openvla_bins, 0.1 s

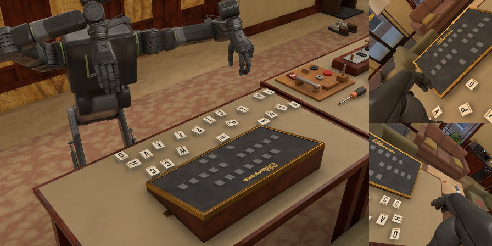R -242 -140 1449, 0 83 55, 36 52 -78, 96, tips 15 -12 123, 21 106 124, 4 106 125, -13 107 122, -28 104 102. L 201 -211 1663, -1 83 55, -46 -49 74, 68, tips 15 -5 124, 24 -87 125, 6 -89 125, -10 -40 66, -21 -39 60. Base. Camera 996, 0 -83 -55

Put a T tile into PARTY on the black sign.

128 128 128 128 128 128 255 128 128 128 128 128 128 128 128 128 128 128 128 128 128 128 138 129 144 128 124 126 156 128 137 128 128 123 128 128 125 129 128 128 130 128 127 129 128 128 128
